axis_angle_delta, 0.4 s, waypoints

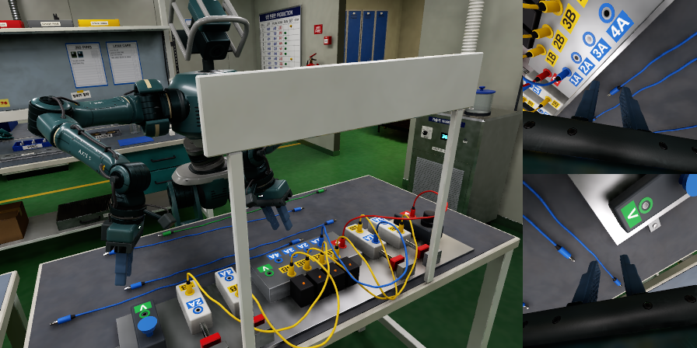R 513 -394 94, 10 -25 -96, 93 -32 18, 30. L 512 -9 97, 13 32 -94, -85 -44 -27, 30. Base. Camera 1161 -384 530, -83 42 -36, 46 89 -4

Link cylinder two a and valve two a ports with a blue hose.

right position: -2.6 -6.4 -3.3; rotation: -0.81 0.41 0.41 24.9
left position: -2.2 1.6 -3.3; rotation: 0.64 0.54 -0.54 27.7
base: 0.0 0.0 0.0
